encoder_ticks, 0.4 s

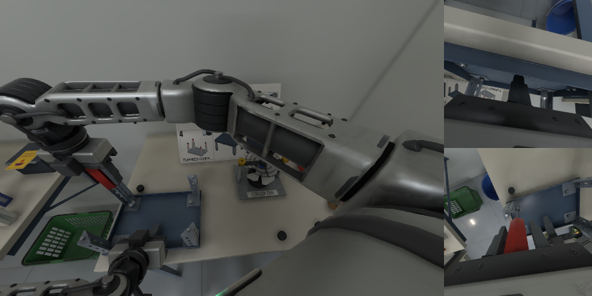R joints 87 -14 -84 62 -96 94 102, 427 140 177, 0 0 -100, -46 -89 0, 46. L joints 64 39 -124 134 -10 -77 101, 318 81 18, 67 -27 -70, 37 93 0, 0. Torso joints 486. Base. Head -26 46. Camera 112 -35 501, 63 -30 -72, -44 -90 0
3036,1892,1089,2751,959,3120,3211,46,2771,2489,634,3572,1937,1167,3199,0,486,0,0,2048,1755,2568

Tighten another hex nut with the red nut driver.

3047,1894,1074,2754,976,3111,2668,46,2771,2488,633,3567,1942,1171,3199,0,486,0,0,2048,1753,2567
